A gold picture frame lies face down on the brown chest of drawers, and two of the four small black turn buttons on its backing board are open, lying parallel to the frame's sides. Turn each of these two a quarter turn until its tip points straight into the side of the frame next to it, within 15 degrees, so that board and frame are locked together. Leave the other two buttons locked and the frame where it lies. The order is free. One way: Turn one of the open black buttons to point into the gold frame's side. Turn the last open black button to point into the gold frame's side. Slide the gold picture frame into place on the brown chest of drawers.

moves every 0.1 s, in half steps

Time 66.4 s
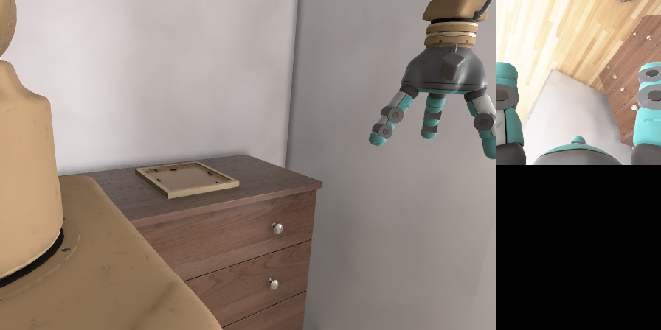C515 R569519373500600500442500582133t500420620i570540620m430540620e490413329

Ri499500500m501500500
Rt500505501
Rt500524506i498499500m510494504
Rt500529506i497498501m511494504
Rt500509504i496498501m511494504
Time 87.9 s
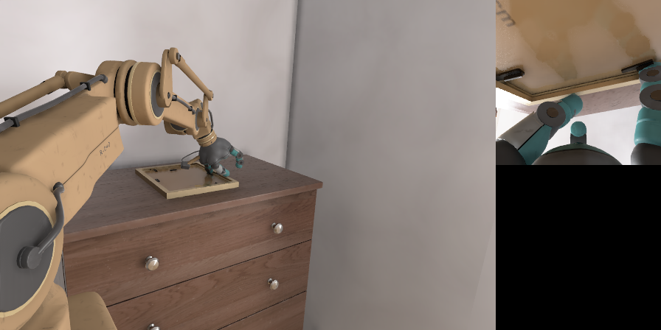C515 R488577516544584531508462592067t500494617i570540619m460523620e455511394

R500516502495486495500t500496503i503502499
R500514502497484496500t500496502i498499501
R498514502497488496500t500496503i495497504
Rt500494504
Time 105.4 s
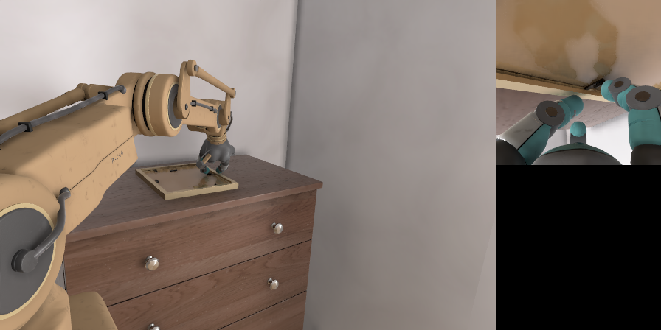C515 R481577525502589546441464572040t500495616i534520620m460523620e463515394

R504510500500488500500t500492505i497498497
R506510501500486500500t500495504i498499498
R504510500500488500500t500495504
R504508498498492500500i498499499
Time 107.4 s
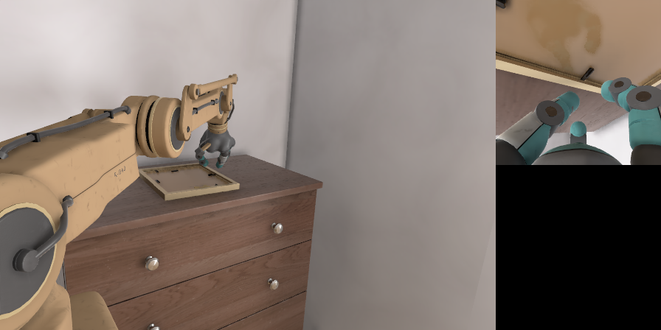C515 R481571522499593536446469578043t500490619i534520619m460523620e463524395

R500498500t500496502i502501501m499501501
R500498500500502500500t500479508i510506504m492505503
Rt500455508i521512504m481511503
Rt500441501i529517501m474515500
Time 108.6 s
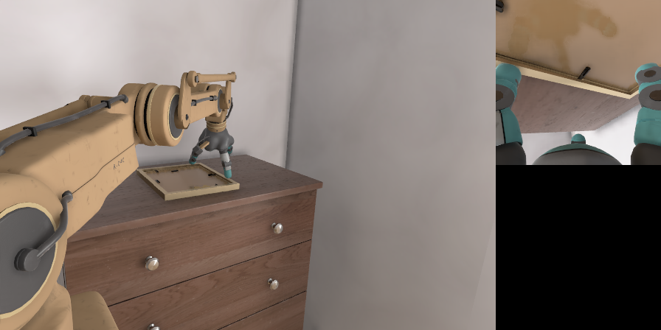C515 R479569522500593536448469580129t500425620i565538621m435537620e462519395

R478472483497516506500t500511500i491495499m509495499
R476476483495522509500t500511500i492495499m509495499
R472482480494528513500t500511500i492495499m509495500
R470488480492536515500t500511500i491495500m509495500
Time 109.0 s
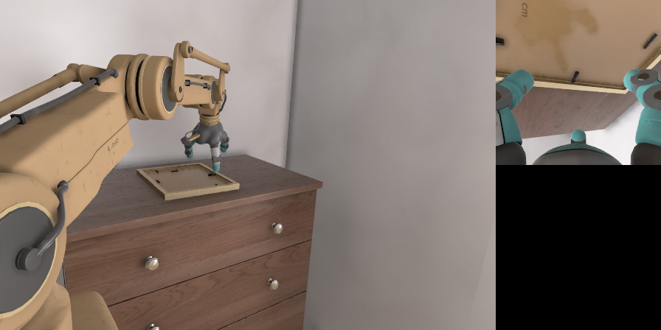C515 R474564518499594533466468589105t500438620i555532620m446531620e460508392

R470494482490544517500t500511500i490495500m510494500
R472498482488552519500t500511500i490494500m510494500
R470500480487558521500t500511499i490494500m510494500
R468500478485562522500t500512496i490494498m510494497
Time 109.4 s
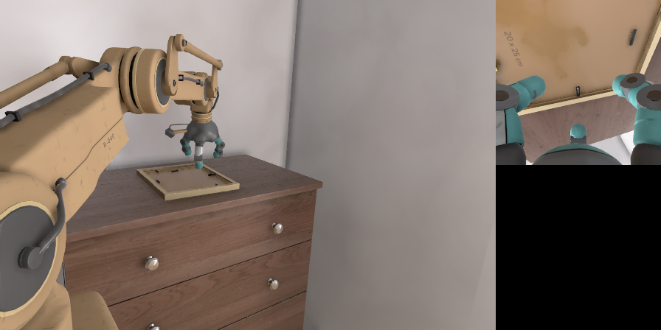C515 R467564514497597526507475596079t500451619i544526620m457525620e458506392

R466500478485564520500t500512494i490494495m510494494
R466502478484564518500t500511492i490494493m510494492
R466502478484564518500t500511493i490494491m510494492
R468502478482566516500t500511496i490494494m510494495
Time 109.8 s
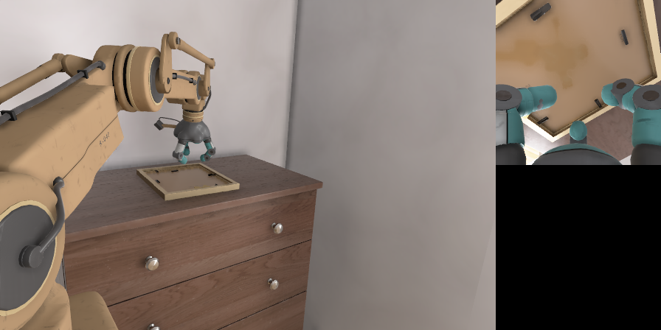C515 R460564510493598517554489584052t500465611i532519612m469518612e455505392

R468504480482566514500t500512498i490494496m510494497
R466504480482566512500t500510499i490494499m509495499
R466504478482566512500t500510499i491495499m509495499
R468504478481566510500t500510499i490494502m511494502
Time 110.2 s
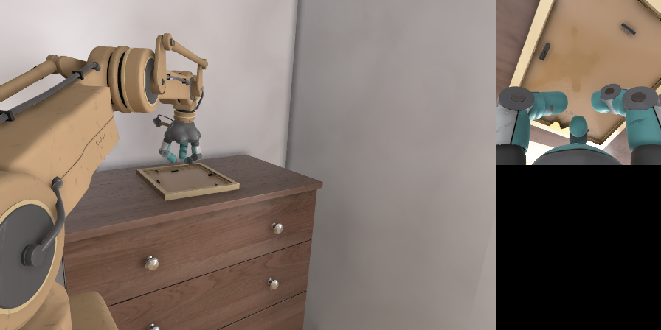C515 R453566505490599508587505549028t500477610i522513610m478512610e453505392

R468506478481566508500t500505499i489494501m510494501
R466506478479566508500t500505500i494496502m506496502
R466506478479566506500t500501500i497498499m502499499
R468506480481562504500t500503498i495497496m504497496
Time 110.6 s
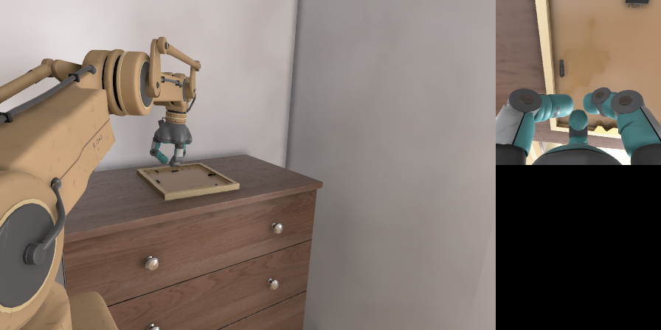C515 R446567501487599498599513502014t500482610i515509612m485508612e451507393

R472508480482556502500t500501500i499499500m501499500
R476506483484550502500t500501499i499499499m501499499
R479504487486542500500t500504497i495497495m505497495
R481504488488534499500t500508493i489494489m511494489
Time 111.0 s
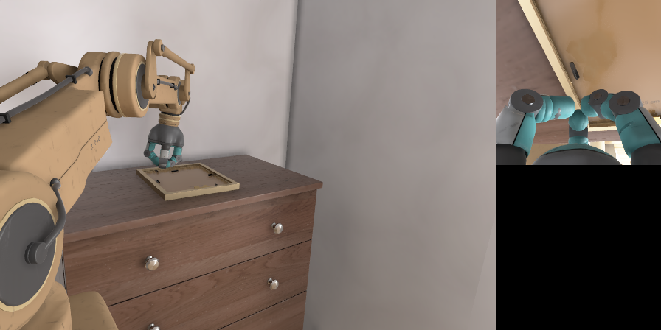C515 R441569498485599492594512467006t500485607i511507609m489506609e449508393

R485504490490528499500t500508493i489494489m511494489
R491502493492520499500t500505496i492496493m507496494
R495500495496512502500t500496505i504502504m496502505
R496500498498506502500i504502504
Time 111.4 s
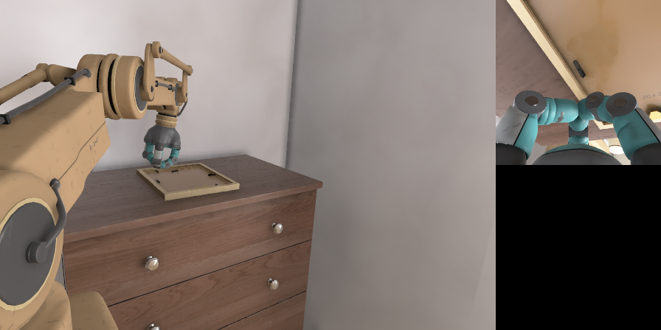C515 R439569496484598490588510454002t500488607i510506608m491505608e448509393

hold
Ri502501502
hold
hold
R497516506
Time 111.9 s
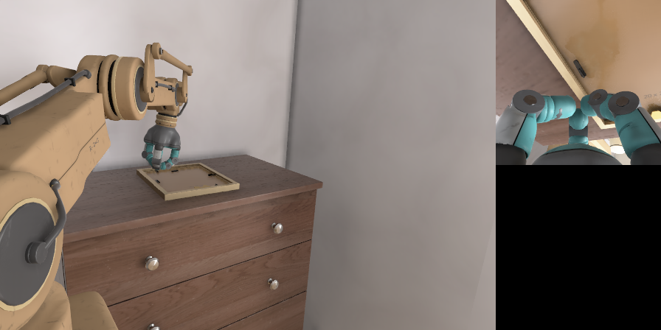C515 R439569496484598489588510454008t500485609i512507611m488507611e448509393

R495536511502500498500
R492546515
R490542515
R495530509
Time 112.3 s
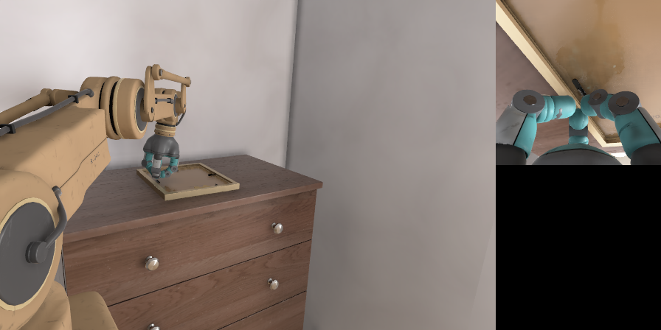C515 R438577499484598490588509454008t500485609i512507611m488507611e447519396

R498520504
R500510498
R500508498
Rt500499501
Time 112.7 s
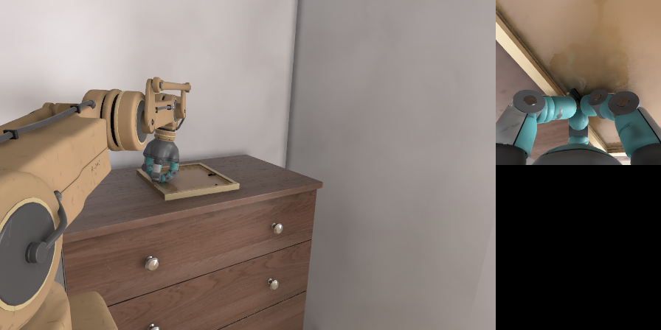C515 R438580500484598490588510454007t500486608i512507611m489506610e447522396

Rm498501502
Rt500498502
Rm497502503
Rt500500502i499500500m500500502
Rt500503502i497498499m502499500
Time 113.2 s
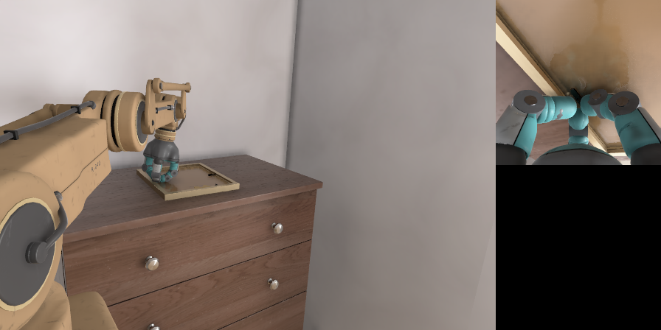C515 R438580500484598490588509454006t500486609i512507611m489506610e447523396

Rt500504501m503498499
R498506502t500504500i497498498m500500501
Rt500504499i496498498m499500501
Rt500501499i499500499m500500499
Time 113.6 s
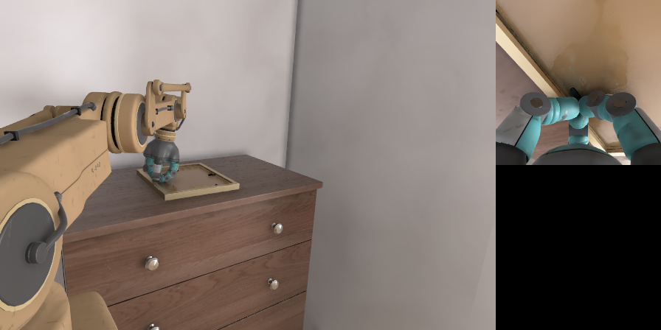C515 R438580500484598490588509454001t500490610i510506611m490506610e447523396

Rt500503496i494497494m506497494
Rt500507492i489494487m511494488
Rt500510489i485492482m514492483
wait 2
Ri485492481
hold
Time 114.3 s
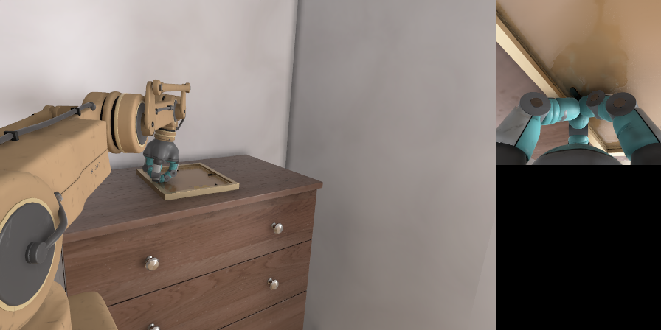C515 R437580500484598490588509454000t500490609i510506611m491505609e447523396

hold
R498504502504486500500
R498502502506470501500
R498502500506462501500
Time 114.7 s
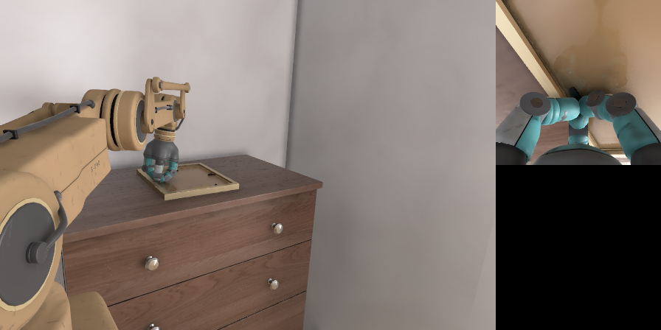C515 R438580500486598490594510466000t500490609i510506611m491505609e447522396

R500500500506460501500
R500500500506462501500
R500500500506462503500
R498500500506462503500
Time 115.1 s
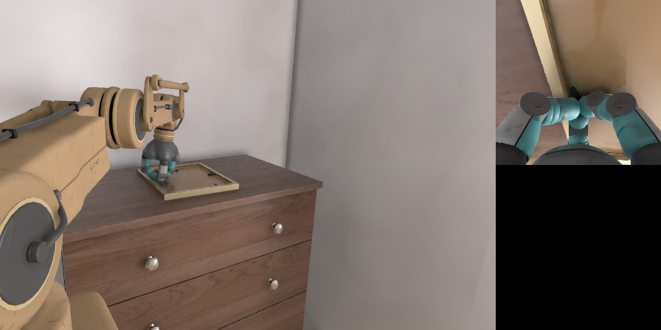C515 R438580500487599491599512494000t500490609i510506611m491505609e447521396

R498498500504460500500
R498498500504462500500
R500498500504464502500
R500498498504470502500t500508492i486492482m511494487
